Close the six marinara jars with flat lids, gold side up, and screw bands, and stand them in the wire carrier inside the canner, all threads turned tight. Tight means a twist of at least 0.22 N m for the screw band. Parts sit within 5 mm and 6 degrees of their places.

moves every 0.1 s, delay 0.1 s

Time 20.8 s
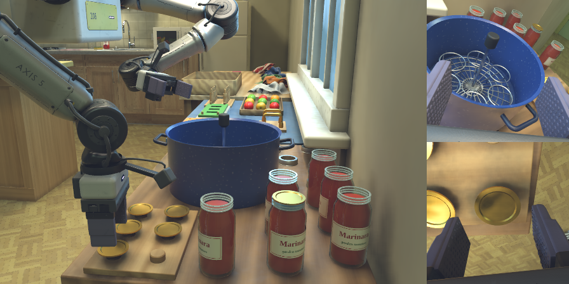C517 R455582392500600500500500400065e399478378 L473539503574509433434489426086e505496563

L484499515502500485500e492540525
L489499510501500492500e494527520
hold
hold
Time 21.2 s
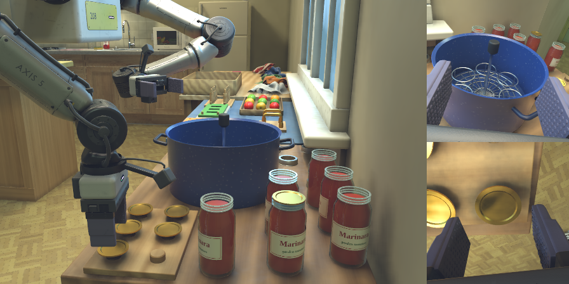C517 R455583392500600500500500400065e399478378 L468539507574500433433500426086e502507570

hold
R501508500
R502515500
R503515500
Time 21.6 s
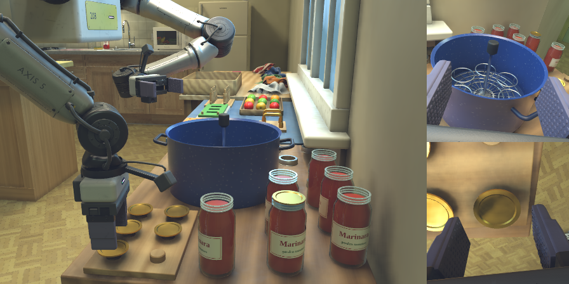C517 R455586392500600500500500400065e402480379 L469539507574500433433500426086e502507570

R502512500
R500509500
R499506500500500499481
hold
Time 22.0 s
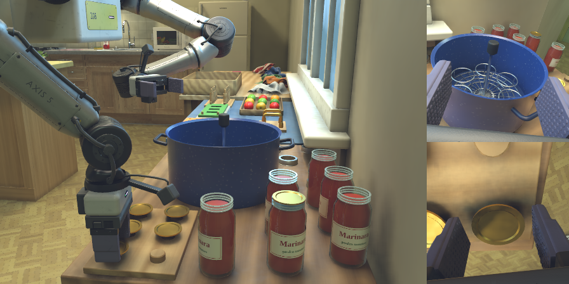C517 R456590392500600500500500400065e404482379 L469539507574500433433500426086e502507570

R500501500
hold
R500500500
hold
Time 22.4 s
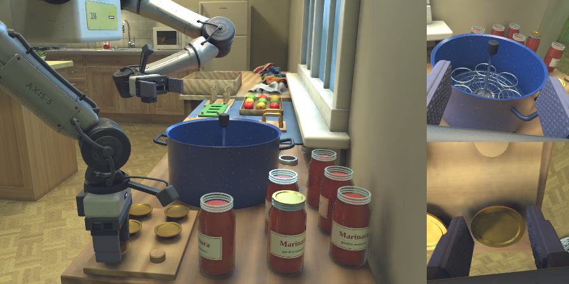C517 R456590392501600500500500400050e404482379 L469539507574500433433500426086e502507570

hold
hold
R501497500500500500495
R502484500
R504470499
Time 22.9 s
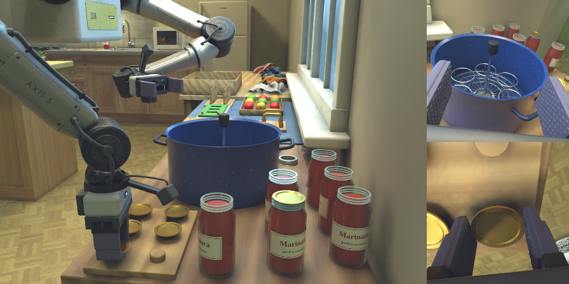C517 R456585392501600500500500400050e403480379 L469539507574500433433500426086e502507570

R509461499
R516458499
R524461498
R531466497
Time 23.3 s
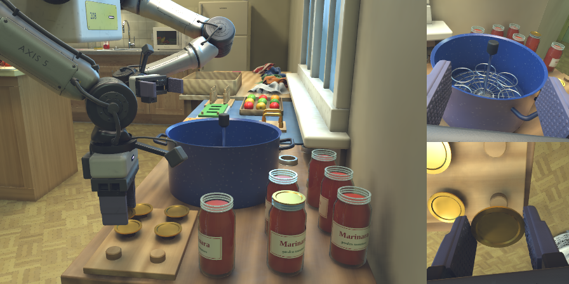C517 R463570391501600500500500400050e398475378 L469539507574500433433500426086e502507570

R540472497
R548477496
R556484496
R557490495e547509505
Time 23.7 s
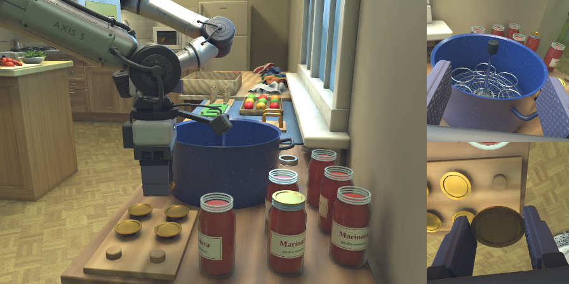C517 R483560389500600500500500400050e410479379 L469539507574500433433500426086e502507570

R549495496e543508507
R536498497
R518501499
hold
